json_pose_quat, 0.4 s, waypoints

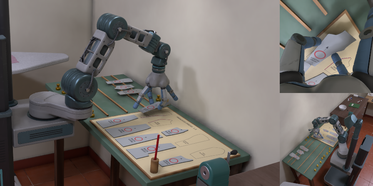R 553 -96 42, 0 0 -100, 3 -100 0, 44, tips 0 -30 158, 116 0 145, 0 33 157, -112 0 147. Base. Camera -473 -1566 770, 50 79 -35, 86 -51 7
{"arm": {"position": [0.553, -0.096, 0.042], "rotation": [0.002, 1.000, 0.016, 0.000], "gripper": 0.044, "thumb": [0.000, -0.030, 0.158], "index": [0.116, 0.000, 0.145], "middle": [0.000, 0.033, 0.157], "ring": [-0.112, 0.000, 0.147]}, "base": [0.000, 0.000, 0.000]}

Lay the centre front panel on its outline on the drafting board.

{"arm": {"position": [0.552, -0.114, 0.022], "rotation": [0.002, 0.997, -0.080, 0.000], "gripper": 0.029, "thumb": [0.000, -0.027, 0.156], "index": [0.117, 0.000, 0.145], "middle": [0.000, 0.027, 0.156], "ring": [-0.111, 0.000, 0.148]}}
